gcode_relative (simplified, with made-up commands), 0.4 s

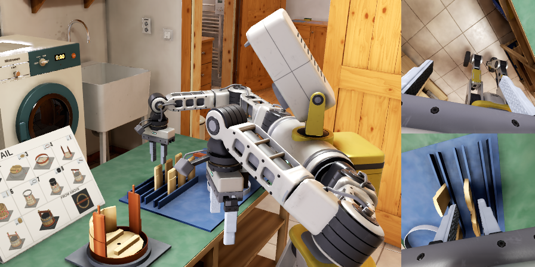R 376 -514 966, 0 0 -100, 75 -67 0, 33. L 330 248 1151, 0 0 -100, 0 -100 0, 110. Base. Camera 537 1050 1638, -18 -92 -34, -98 19 2

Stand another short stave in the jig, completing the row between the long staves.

T1 G91 G1 X0.4 Y-0.3 Z-37.4
